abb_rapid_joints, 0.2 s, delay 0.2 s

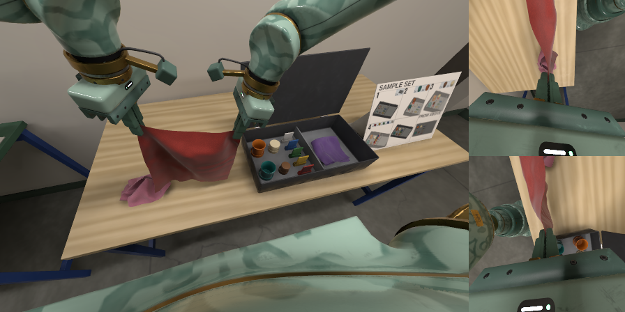R joints 143 27 -138 120 -59 46 -43, 390 -91 309, 1 31 -95, 100 -2 1, 2. L joints 131 28 -109 113 -100 103 -69, 402 124 368, 8 14 -99, -91 41 -1, 2. Torso joints 379. Base. Head -14 55. Camera 122 -17 605, 56 -14 -82, -24 -97 0
T_ROB_R: MoveAbsJ [143.3,27.2,-137.9,120.5,-59.2,45.8,-43.2], vmax, fine, tool0;
T_ROB_R: g_MoveTo 1.8;
T_ROB_L: MoveAbsJ [130.7,28.2,-109.1,112.8,-99.9,102.7,-69.2], vmax, fine, tool0;
T_ROB_L: g_MoveTo 1.8;
Set_torso [378.8];
Set_base [0.0,0.0,0.0];
Set_head [-13.9,55.0];

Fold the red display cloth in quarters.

T_ROB_R: MoveAbsJ [144.7,23.8,-133.4,118.7,-66.4,59.7,-40.2], vmax, fine, tool0;
T_ROB_R: g_MoveTo 0.0;
T_ROB_L: MoveAbsJ [126.7,33.0,-107.5,115.6,-98.9,100.1,-54.7], vmax, fine, tool0;
T_ROB_L: g_MoveTo 0.0;
Set_base [0.2,-0.1,0.0];
